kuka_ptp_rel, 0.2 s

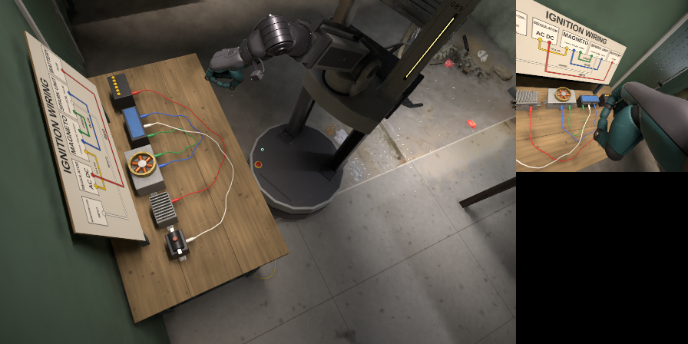R joints 11 123 34 -26 -94 45, 542 -185 1282, 8 4 -100, 45 -89 0, 0, tips 17 41 102, 21 52 100, 7 33 75, -8 30 68, -17 30 60. Torso joints 698. Base. Camera 977 204 2019, -38 -18 -91, -66 74 14

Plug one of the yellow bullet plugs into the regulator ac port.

PTP_REL {A1 -0.06, A2 0.05, A3 -0.1, A4 -0.03, A5 -0.07, A6 0.03}
SET_thumb({thumb_x 1.3, thumb_y 7.3, thumb_z -6.1})
SET_index({index_x 1.5, index_y -6.6, index_z -5.7})
SET_middle({middle_x 0.0, middle_y -1.0, middle_z -3.7})
SET_little({little_x -0.2, little_y -0.2, little_z -3.1})
SET_base({forward 0.0, left 0.3, turn_left 0.01})
